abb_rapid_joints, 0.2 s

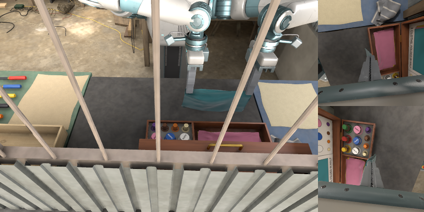R joints 123 9 -105 93 -66 80 -12, 580 44 206, 16 -1 -99, -99 0 -16, 3. L joints 119 48 -99 109 -75 91 -30, 582 260 205, 16 -1 -99, 99 0 16, 2. Torso joints 553. Base. Camera 1144 -45 784, -64 -3 -77, -3 100 -1
T_ROB_R: MoveAbsJ [123.4,9.1,-104.6,92.8,-66.4,79.7,-11.7], vmax, fine, tool0;
T_ROB_R: g_MoveTo 2.6;
T_ROB_L: MoveAbsJ [119.4,47.9,-99.4,108.5,-75.4,90.5,-30.5], vmax, fine, tool0;
T_ROB_L: g_MoveTo 2.2;
Set_torso [553.3];
Set_base [0.0,0.0,0.0];

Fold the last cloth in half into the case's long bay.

T_ROB_R: MoveAbsJ [121.0,2.3,-105.3,81.2,-69.5,79.7,-15.6], vmax, fine, tool0;
T_ROB_R: g_MoveTo 1.5;
T_ROB_L: MoveAbsJ [117.5,49.4,-99.7,101.4,-80.1,89.8,-39.0], vmax, fine, tool0;
T_ROB_L: g_MoveTo 0.0;
Set_base [0.0,-0.1,0.0];
